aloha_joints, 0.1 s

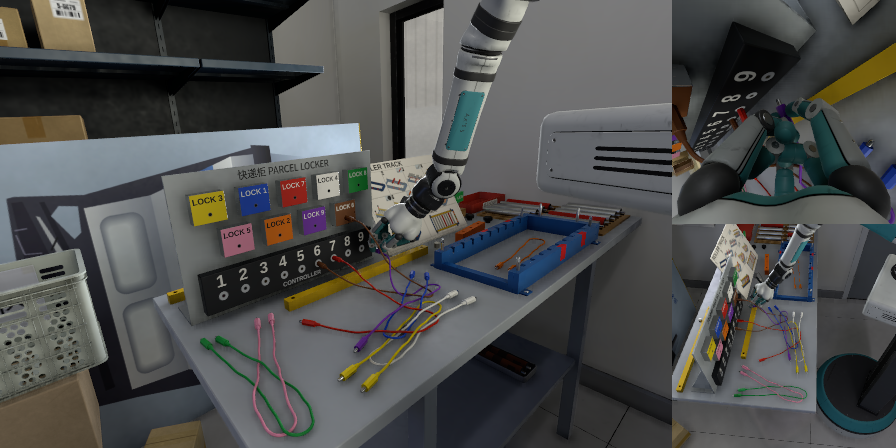R joints -7 64 94 114 28 62, 694 193 67, 45 49 -74, -81 -12 -57, 24, tips 0 16 123, 12 0 146, -14 -20 77, 12 -15 99, -11 -1 145. Torso joints 826. Base. Camera -134 502 386, 94 -23 -27, -25 -97 -7
[-0.130, 1.110, 1.642, 1.993, 0.494, 1.081, 0.15, 0.000, 0.016, 0.123, 0.012, 0.000, 0.146, -0.014, -0.020, 0.077, 0.012, -0.015, 0.099, -0.011, -0.001, 0.145, 0.826, 0.000, 0.000, 0.000]

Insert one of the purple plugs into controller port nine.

[-0.135, 1.135, 1.604, 1.984, 0.487, 1.092, 0.20, 0.000, 0.028, 0.103, -0.003, 0.001, 0.137, -0.012, -0.017, 0.093, 0.013, -0.017, 0.093, 0.005, 0.001, 0.135, 0.826, 0.000, 0.000, 0.000]
